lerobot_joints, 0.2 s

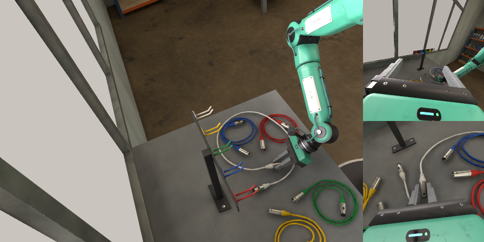R joints -32 38 -24 110 -37 -69 -70, 297 -431 851, 50 -58 -65, -79 -61 -7, 18. L joints 18 22 -18 122 -87 63 -41, 482 30 1287, 11 -99 -8, -99 -11 3, 110. Torso joints 881. Camera 862 -234 1882, -44 -49 -76, -53 82 -22
{"right_j1.pos": -31.8, "right_j2.pos": 37.8, "right_j3.pos": -23.6, "right_j4.pos": 110.1, "right_j5.pos": -37.0, "right_j6.pos": -69.5, "right_j7.pos": -69.5, "right_grip.pos": 16, "left_j1.pos": 17.5, "left_j2.pos": 22.1, "left_j3.pos": -17.6, "left_j4.pos": 121.6, "left_j5.pos": -87.4, "left_j6.pos": 63.2, "left_j7.pos": -41.5, "left_grip.pos": 100, "t1.pos": 880.5}

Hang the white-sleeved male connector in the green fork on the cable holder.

{"right_j1.pos": -33.8, "right_j2.pos": 38.5, "right_j3.pos": -19.4, "right_j4.pos": 116.7, "right_j5.pos": -31.8, "right_j6.pos": -71.2, "right_j7.pos": -67.6, "right_grip.pos": 0, "left_j1.pos": 17.5, "left_j2.pos": 22.1, "left_j3.pos": -17.6, "left_j4.pos": 121.6, "left_j5.pos": -87.4, "left_j6.pos": 63.2, "left_j7.pos": -41.5, "left_grip.pos": 100, "t1.pos": 880.5}
